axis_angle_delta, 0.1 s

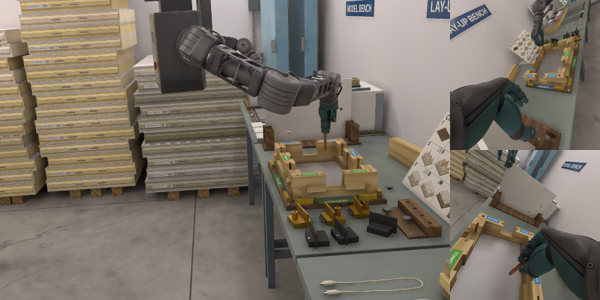R 501 -159 214, 0 1 -100, 50 87 1, 0, tips 14 39 124, 24 55 126, 6 53 125, -10 42 58. L 412 334 296, 0 0 -100, -64 77 0, 53, tips 15 -13 124, 23 -80 125, 6 -81 126, -10 -40 66. Base. Camera -177 -1660 657, 18 94 -30, 98 -21 -6

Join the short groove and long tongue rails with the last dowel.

right position: -2.3 5.0 0.0; rotation: -0.04 0.03 1.00 11.0; gripper: 0.0; thumb: 0.2 0.6 -0.2; index: -0.2 -0.6 -0.2; middle: 0.0 -0.1 0.0; ring: 0.0 0.0 0.0
left position: 0.0 0.0 0.0; gripper: 5.2; thumb: 0.0 0.0 0.0; index: 0.0 0.0 0.0; middle: 0.0 0.0 0.0; ring: 0.0 0.0 0.0
base: 0.0 0.0 0.0
